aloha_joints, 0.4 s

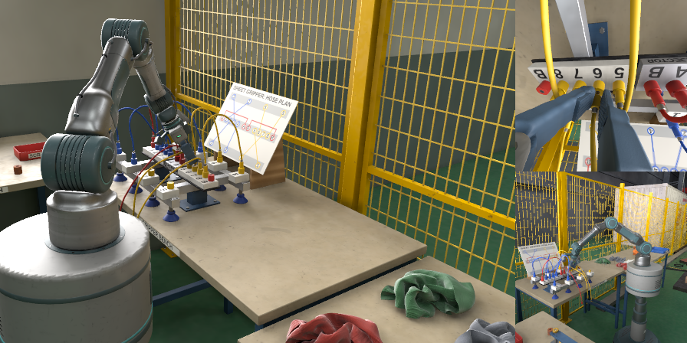R joints -58 51 82 -39 42 97, 485 535 1002, 46 -5 -89, 18 98 3, 12. Torso joints 293. Base. Camera -117 -1101 1599, 44 83 -34, 89 -45 4
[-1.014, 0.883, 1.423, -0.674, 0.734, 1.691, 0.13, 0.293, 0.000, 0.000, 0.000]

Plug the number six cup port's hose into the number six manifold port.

[-1.012, 0.892, 1.423, -0.677, 0.723, 1.694, 0.00, 0.292, 0.000, 0.000, 0.000]
